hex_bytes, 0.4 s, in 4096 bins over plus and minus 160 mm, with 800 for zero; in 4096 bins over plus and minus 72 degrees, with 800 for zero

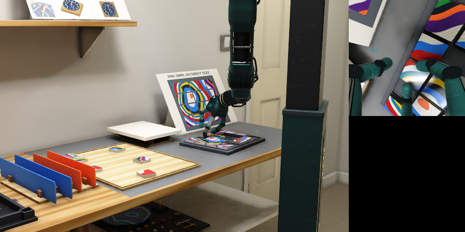R 141 433 1904, -35 88 31, 62 47 -63, 48, tips 0 -36 153, 23 13 153, -29 17 152. Base. Camera 479, 0 19 98, 100 0 0

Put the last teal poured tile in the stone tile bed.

7FF7DC7BD800800800A298007DE80081B81A8017B08357FC800800800
